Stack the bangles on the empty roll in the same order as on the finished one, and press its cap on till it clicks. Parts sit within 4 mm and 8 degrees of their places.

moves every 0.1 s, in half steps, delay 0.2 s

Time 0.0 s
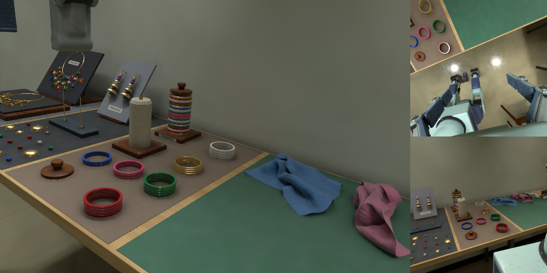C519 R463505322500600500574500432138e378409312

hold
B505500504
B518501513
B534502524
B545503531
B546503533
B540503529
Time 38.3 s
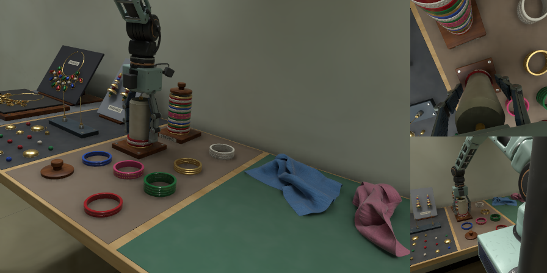C519 R459575462500600500579500438089e438451394

R471488459
R478486443
R500484426
R525486415e516460445
R544490410
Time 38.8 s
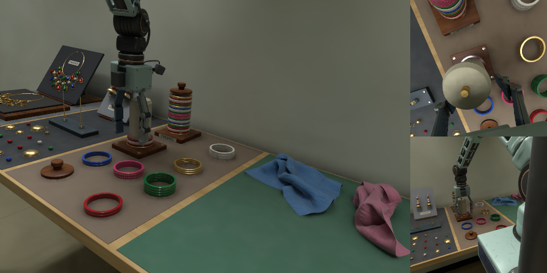C519 R454572451500600500579500438089e436443389

R556492408
R560494410
R564498411
R565502413
R560506420
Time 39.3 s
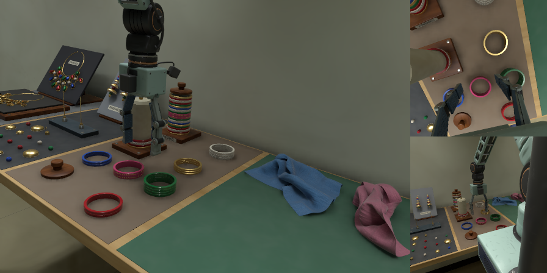C519 R468570427500600501579500438089e441434374

R551512427
R537514445
R522512468
R511508485
R505504493
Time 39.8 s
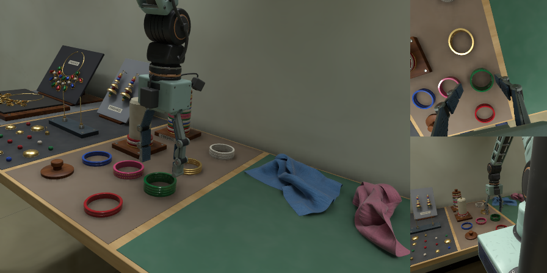C519 R481572409500600501579501438089e448433363

R500502497
hold
hold
R500500500
hold
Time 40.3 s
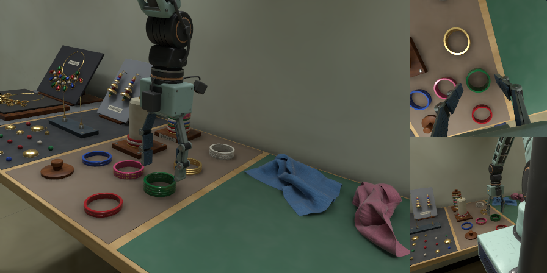C519 R482573407500600500579500438089e449434363

hold
R497508500
R496516498
R496522498
R497522500
R500518500
R502510499
R500504500
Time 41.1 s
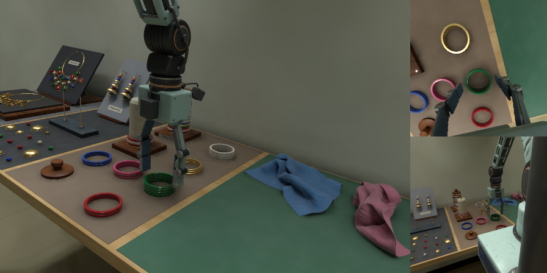C519 R481577407500600500579500438089e450436365

R500502500
hold
hold
R500500500500500500478
hold
hold
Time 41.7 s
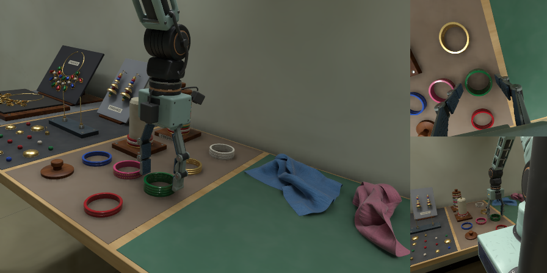C519 R481579407500600500579500438089e450436365

hold
R500498500
R500486503
R497470508500500500496
R490450525
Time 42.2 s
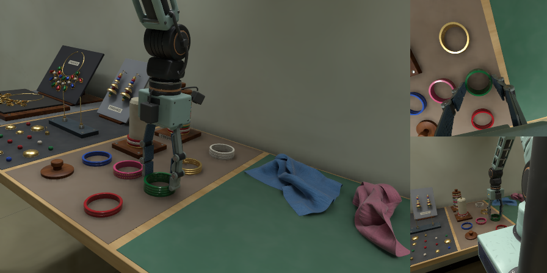C519 R481579407500600500579500438071e450436365

R481432545
R474424562e466476500
R470422573
R470426578
R468430583
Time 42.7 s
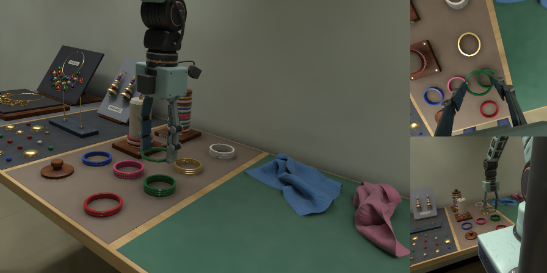C519 R477564416500600500579500438071e443430364

R466434587
R464440591
R461452596
R460464597
R464482591
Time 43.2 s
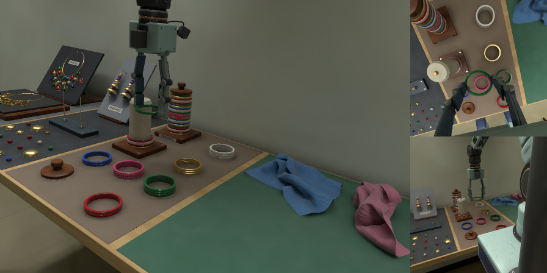C519 R469545438500600500579500438071e436429370

R471498577
R480508554
R489510530
R495508512
R500504503
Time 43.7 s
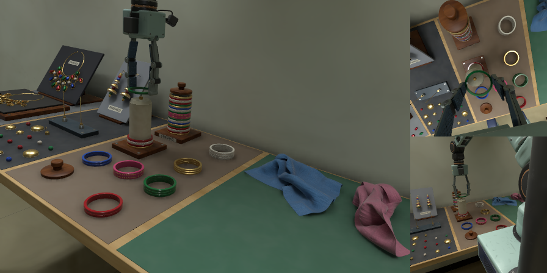C519 R460541460500600499579500438071e434436383

hold
R500500500
hold
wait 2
R501510502
R501522502
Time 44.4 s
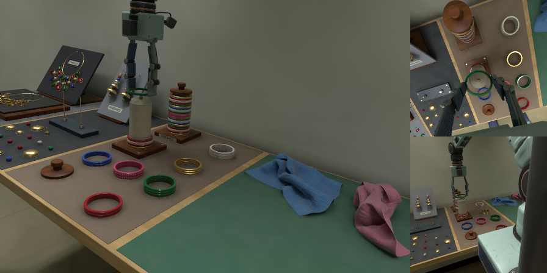C519 R459543462500600500579500438071e434437384

R501532502
R500534500
R500540500
R500546500
R500558500
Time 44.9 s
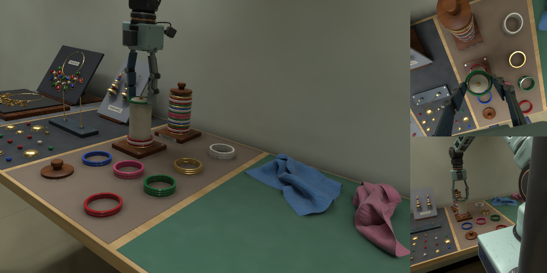C519 R459550462500600500579500438071e435440386

R498568501
R500566503
R501560502e514526514
R502548499e513522510
R502538499e508518509
